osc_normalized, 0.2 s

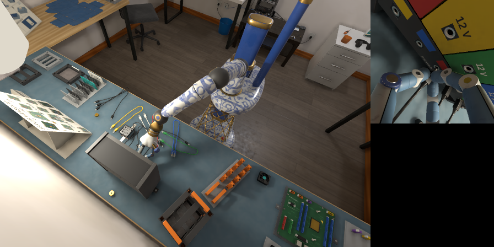R 757 -260 75, 71 -11 -69, 22 -91 36, 6, tips 0 -13 146, 5 3 143, -12 8 146. Base. Camera 962 40 953, -49 -18 -85, -45 89 7

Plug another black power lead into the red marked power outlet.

[0.004, 0.000, 0.001, 0.005, 0.008, 0.003, 1.00, 0.000, 0.000, 0.000, 0.000, 0.000, 0.000, 0.000, 0.000, 0.000, 0.000, 0.000, 0.000]
